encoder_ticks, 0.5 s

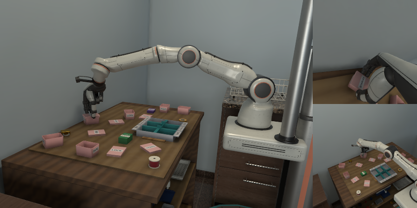R joints -14 62 43 -55 67 52, 891 106 67, 0 0 -100, 75 -66 0, 56, tips 21 21 177, 34 98 179, 9 99 178, -14 58 87, -30 57 78. Torso joints 502. Base. Camera 154 1229 459, 30 -92 -25, -95 -32 4
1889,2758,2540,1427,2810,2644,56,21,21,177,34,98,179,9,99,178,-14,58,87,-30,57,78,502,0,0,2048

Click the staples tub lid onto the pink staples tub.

1886,2747,2562,1430,2797,2659,65,21,17,177,34,105,179,9,106,178,-14,58,88,-30,57,79,502,0,0,2048
